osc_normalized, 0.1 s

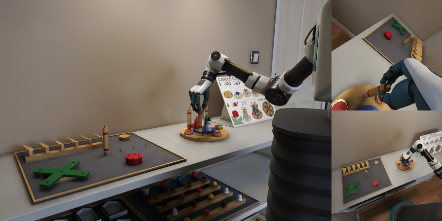R 486 -383 965, 1 0 -100, 43 90 0, 12, tips 15 32 124, 24 59 125, 6 59 125, -10 43 56, -22 42 51. Base. Camera 128 765 1205, 41 -89 -20, -91 -42 0

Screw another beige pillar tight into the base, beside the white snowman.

[-0.009, -0.012, -0.003, -0.001, -0.002, 0.005, 1.00, 0.000, 0.000, 0.000, 0.000, 0.000, 0.000, 0.000, 0.000, 0.000, 0.000, 0.000, 0.000, 0.000, 0.000, 0.000, 0.000, 0.000, 0.000]
